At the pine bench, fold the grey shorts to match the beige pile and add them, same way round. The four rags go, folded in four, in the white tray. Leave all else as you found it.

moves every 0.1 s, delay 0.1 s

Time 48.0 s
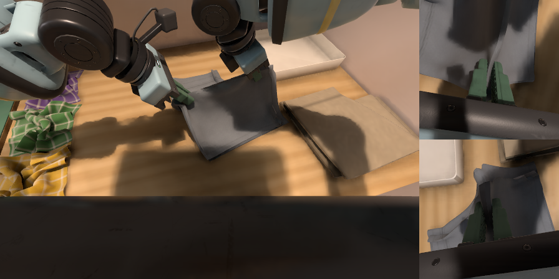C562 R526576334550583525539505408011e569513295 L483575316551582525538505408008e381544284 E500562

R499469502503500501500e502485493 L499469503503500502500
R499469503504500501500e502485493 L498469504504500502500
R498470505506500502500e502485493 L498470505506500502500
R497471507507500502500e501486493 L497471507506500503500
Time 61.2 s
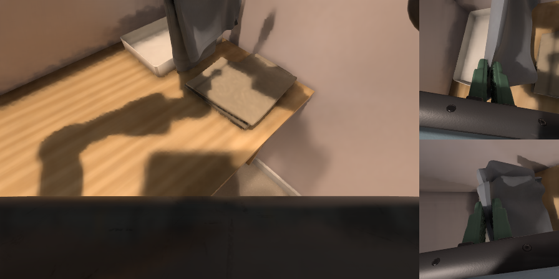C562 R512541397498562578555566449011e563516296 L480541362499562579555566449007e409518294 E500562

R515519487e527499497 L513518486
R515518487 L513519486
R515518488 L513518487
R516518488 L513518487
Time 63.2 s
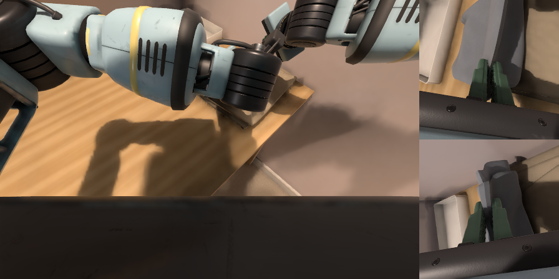C562 R541580370499563577557564448011e604528285 L509579335500563578557564448007e434535301 E500562

R517518487 L513518486499500500500
R517517487500501499500 L514517486
R518519487499501498500 L514518484498500500500
R518516487 L514516484
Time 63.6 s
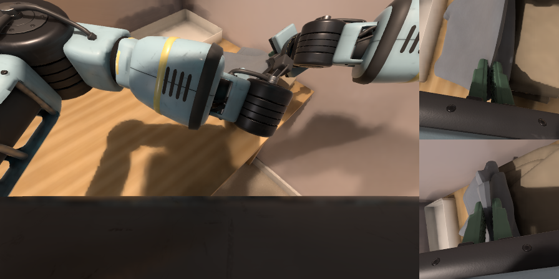C562 R547588364500564577557563448011e610532282 L516587329501563577557563448007e441540300 E500562

R518515486499500499500 L515515484498499499500
R519515486499501499500e514503488 L516514483
R519514486499501498500 L516514483
R518512486 L515512484499500500500
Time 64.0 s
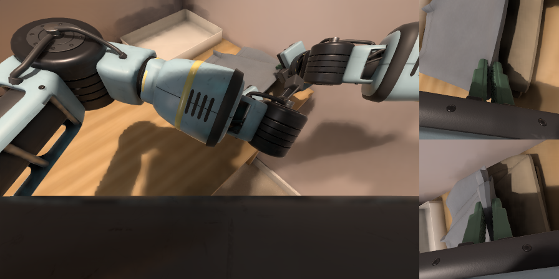C562 R554595358500565576558562447011e616535277 L523594323501564577558562447007e449545299 E500562

R513508491 L510508489
R507503497 L504503494499500500500
hold
hold
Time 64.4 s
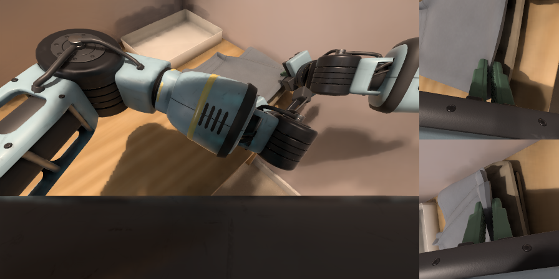C562 R557597355500565576558562447011e619536274 L525596321501564576558562447007e452546299 E500562

hold
R505501497499501499500 L502502495498500499500
R508502494498501498500 L505503492
R510502493498501497500 L507503490497500498500
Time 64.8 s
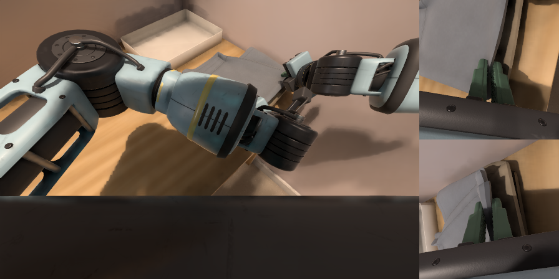C562 R558597354501566575558561446011e619536274 L526596320502565576559561446008e452547298 E500562

R509502494 L507503490
R506502496499500498500 L504503493
L501503496498500500500
R503500500 L500502498
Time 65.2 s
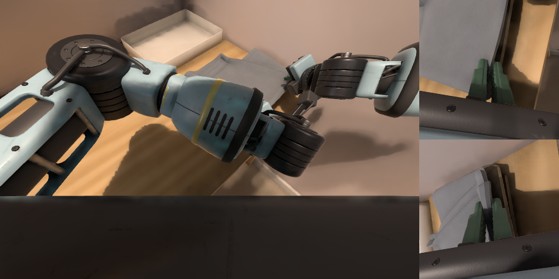C562 R560598352502567574560558446011e621536272 L528596317503566575560559446008e454548298 E500562

L500502498
hold
R503500501500501500510 L500502498498500500503
R503500501499501499500 L500501498498500499500
R502499500499501498505 L501500498498500499512
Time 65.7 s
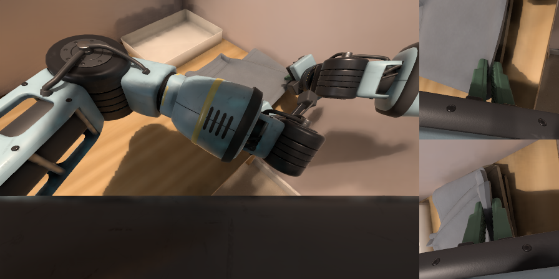C562 R560598352502567574560558445017e621536272 L528596317503566575559559445010e454548298 E500562

R500498499499500498500 L501498499498499499500e499496501
R500497499499500499511 L500498499498499498511
R501497499499500499500 L501497500
R500495498498500498503 L501495498498500498504
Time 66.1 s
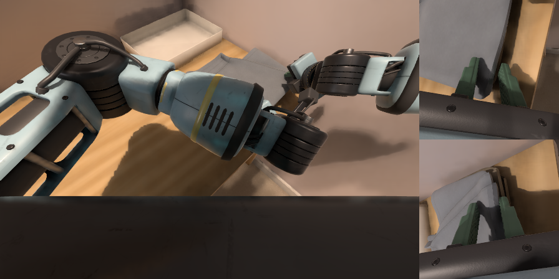C562 R561597352504568573561556444033e620535272 L528595316504568573561556444033e453547298 E500562

R500488492497500497500e500488498 L501483489497500497500e499499500
R500479486497500497500e502483495 L500471481495500496503e498489501
R500475483496500496500 L491467478493497495500e493477502
R499477483495498495504 L480469480492494495500e484464503
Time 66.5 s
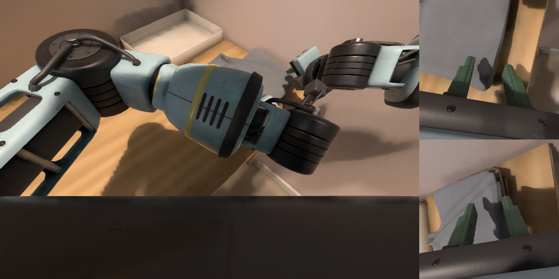C562 R561591349507570571563552442036e621530271 L529589312507571570563551442040e452545298 E500562

R497479486494495496500 L470474483491492495500e476456502
R496483488492493497500e502493495 L464479485491490496500e471457500
R496484490492492497500e500489496 L460481487491490497500e466469498
R496485492492492496500e498485496 L459484489491491497503e463473498
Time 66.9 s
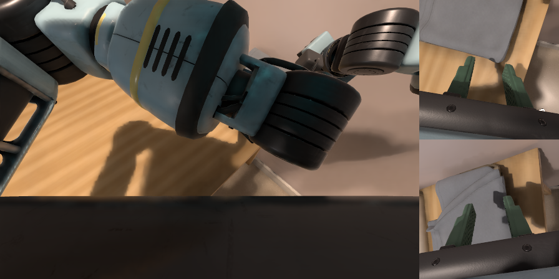C562 R560582343507576565569543442040e622525269 L517577304506579561573539443040e443529299 E500562

R496486492492492496500 L457487490491492497500e458480496
R496487492492492497503 L457488491492491497503
R497489492492492497500 L456491491492491497500
R497489493492492497500 L456493491491491497500
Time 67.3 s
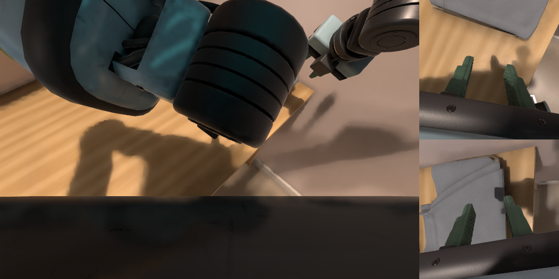C562 R559576339504583556578533447043e621519267 L499570299503585552581528449044e426520298 E500562

R497490492492492496500 L455494491492491497500
R497491491492492496500 L455496492493491497500
R498492491492491497500e499502502 L455497493493491497500e452502483
R498491491493491497500e500503501 L455497494494491498500e452502481
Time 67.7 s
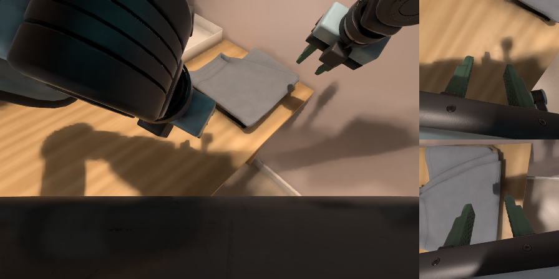C562 R557571335502589546586522453043e620516267 L480568296502591542589518457044e406522294 E500562

R499493490494491497500 L455497495494491498500
R498492489495490497500 L455498495494491498500
R498492489494490496500 L455498496495491497500
R499493489494491496500 L455498498495491497500
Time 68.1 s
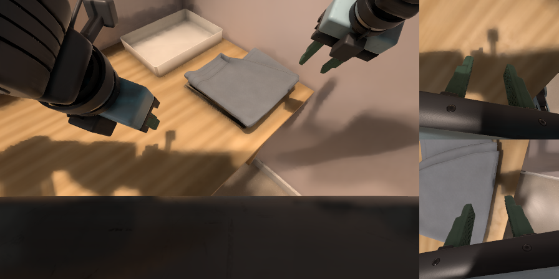C562 R557568331500593537592514465043e620517267 L461567293500594534594511468044e385525284 E500562

R499494489494491497500 L455499499495492498500
R500494489494490497500 L456499499495492498500
R500495488494490497500e500504502 L456499500495491498500
R500495487494490496500e501505502 L456499501495491498500
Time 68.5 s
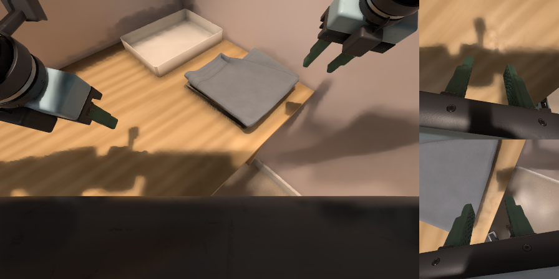C562 R556565326500596529597507477043e620515267 L441566292501596528598505479044e366530268 E500562

R501497487494490496500 L456499502495492497500
R500497488495491497500 L458500502495493497500
R500498493497495498500 L474500501497495499500
L491500500
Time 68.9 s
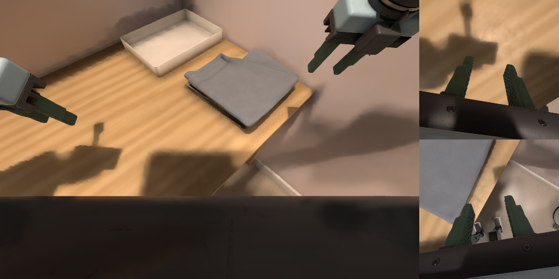C562 R556563321501598521600501491043e620516267 L422566293502598520600500491044e355535249 E500562

hold
hold
hold
B500501505
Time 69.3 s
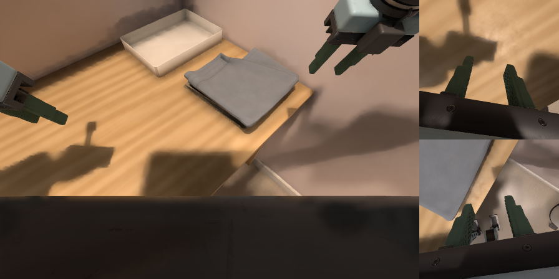C562 R556563320502598520600500493043e620516267 L420566293502598520600500493044e354535248 E500562

B500503515
B499506526
B499509536
B498511545
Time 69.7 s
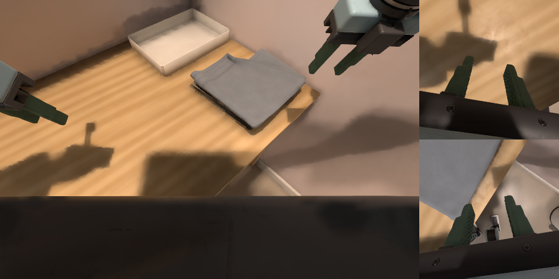C562 R556563321502598520600500493043e619516267 L420566293501598520600500493044e354535248 E500562

B498513554
B498514562
B498516568
B497517573
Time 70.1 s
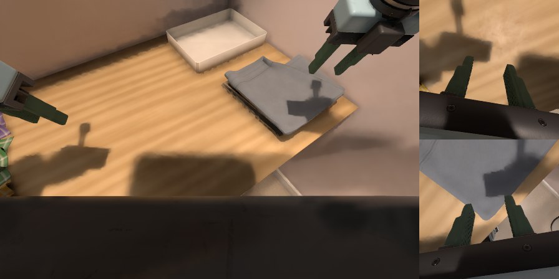C562 R556563321502598520600500493043e620516267 L420566293501598520600500493044e354535248 E500562

B497518576
B497518579
B497519580
B496519580
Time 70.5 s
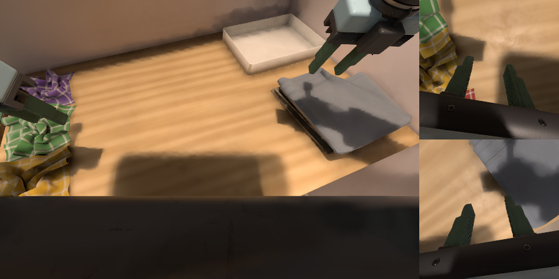C562 R556563321502598520600500492043e620516267 L420566293501598520600500493044e354535248 E500562

B497518578
B497517574
B497516569
B498515563
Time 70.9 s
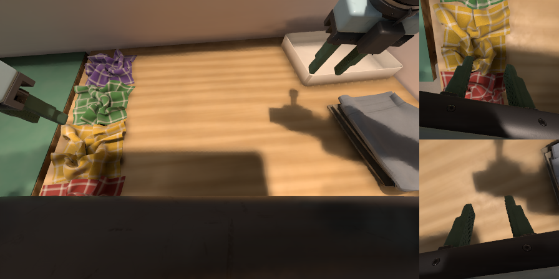C562 R556563320502598520600500492043e620516267 L420566293502598520600500493044e355535248 E500562

B498513555
B498511547
B499508538
B499506528
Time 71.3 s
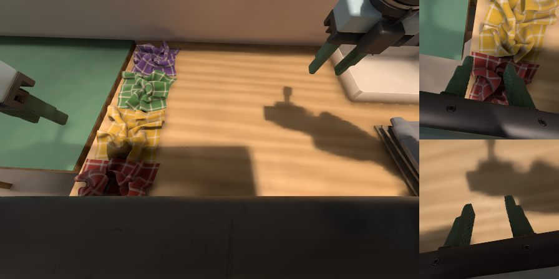C562 R556563320502598520600500492043e619516269 L420566293502598520600500493044e354535246 E500562

R501500500 B500504517
B500502507
hold
hold
